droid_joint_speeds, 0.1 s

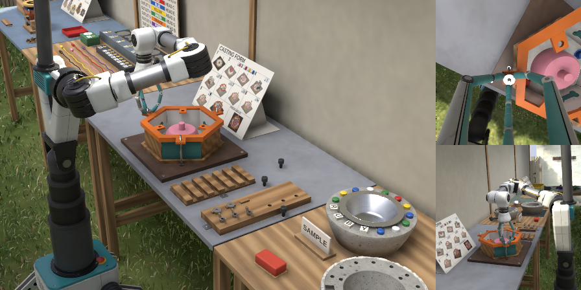R joints 112 27 -96 114 -75 85 -2, 376 6 134, 0 0 -100, -3 -100 0, 25, tips 0 -17 199, 17 10 200, -16 10 199. Torso joints 309. Base. Camera -581 -1978 1138, 48 74 -47, 84 -55 -1

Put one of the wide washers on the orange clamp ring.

[0.00, 0.00, 0.00, 0.00, 0.00, 0.00, 0.00, 0.84, 0.000, -0.012, 0.000, 0.017, 0.004, 0.002, -0.013, 0.001, 0.002, 0.000, 0.000, 0.000, 0.00]
